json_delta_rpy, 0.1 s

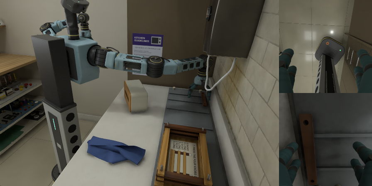R 450 -651 47, 0 0 -100, -43 90 0, 100, tips 18 -58 131, 19 58 131, -19 58 131, -19 -58 131. L 323 260 222, 0 0 -100, 48 -88 0, 112, tips 19 66 131, 19 -66 131, -19 -66 131, -19 66 131. Base. Camera -579 -987 563, 71 55 -45, 62 -78 2

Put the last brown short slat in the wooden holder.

{"right": {"position": {"x": -0.1, "y": 0.0, "z": -3.1}}}
